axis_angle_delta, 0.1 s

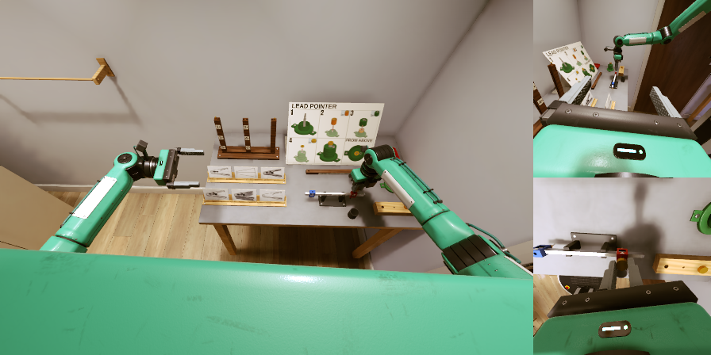R 602 -345 118, 0 0 -100, 26 -96 0, 21. L 521 247 329, 8 -99 -7, -100 -8 -6, 110. Base. Camera 125 4 911, 54 3 -84, 6 -100 0

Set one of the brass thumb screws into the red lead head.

right position: 0.0 -0.1 -0.3; gripper: 0.0
left position: 0.0 0.0 0.0; rotation: 0.14 -0.99 0.06 0.1
base: 0.0 0.0 0.0
